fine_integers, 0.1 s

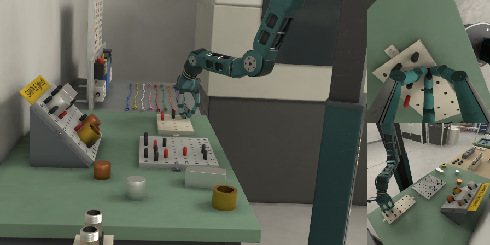R 497 -171 37, 0 0 -100, -81 59 0, 9, tips 0 -12 153, 11 6 152, -11 6 153. Base. Camera -238 1686 499, 36 -90 -24, -92 -38 6
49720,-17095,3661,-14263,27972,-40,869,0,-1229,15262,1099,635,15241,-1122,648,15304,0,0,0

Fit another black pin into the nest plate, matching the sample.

49694,-17092,3644,-14264,27975,-35,0,0,171,14462,-701,-365,14041,778,-452,14004,15,-2,-4
